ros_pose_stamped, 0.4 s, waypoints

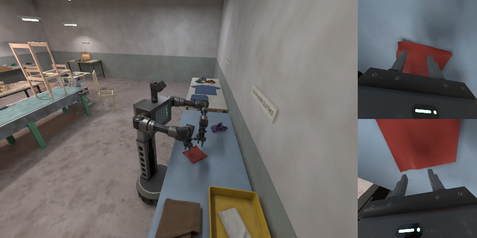R 409 44 88, -2 1 -100, 89 -45 -2, 53. L 489 209 88, -2 1 -100, 90 -44 -2, 52. Base. Camera 890 -1068 1180, -41 76 -50, 88 48 2
right_pose: {position: {x: 0.4085, y: 0.0439, z: 0.0885}, orientation: {x: -0.852, y: -0.524, z: 0.007, w: 0.008}}
right_gripper: {position: 0.0527}
left_pose: {position: {x: 0.4892, y: 0.2086, z: 0.0881}, orientation: {x: -0.850, y: -0.527, z: 0.006, w: 0.011}}
left_gripper: {position: 0.0517}
base: {forward: 0.0000, left: 0.0000, turn_left: 0.000}

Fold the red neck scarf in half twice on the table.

right_pose: {position: {x: 0.4251, y: 0.0356, z: 0.0896}, orientation: {x: -0.851, y: -0.524, z: 0.002, w: -0.002}}
right_gripper: {position: 0.0491}
left_pose: {position: {x: 0.5068, y: 0.2002, z: 0.0896}, orientation: {x: -0.850, y: -0.527, z: 0.000, w: 0.003}}
base: {forward: -0.0002, left: 0.0000, turn_left: 0.000}
